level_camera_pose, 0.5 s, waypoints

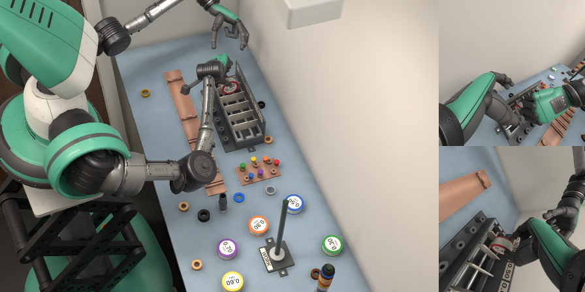R 21 1426 1328, 50 85 17, -32 0 95, 10, tips 15 29 124, 16 63 125, 6 45 63, -10 42 56, -22 42 51. L 26 1339 1397, -3 65 -76, -100 0 4, 75, tips 15 -2 125, 24 -91 126, 6 -92 126, -10 -40 66, -21 -39 59. Base. Camera 1540, 0 80 60, 100 0 0
R505856582550585517468500595010t500500500i500500500m500500500r500500500l500500500 L506835599497565424400500504075t500500500i500500500m500500500r500500500l500500500 B500500500

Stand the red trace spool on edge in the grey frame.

R507862582550585518470498595000t501512497i502489497r500500501 Li500499500r500500499
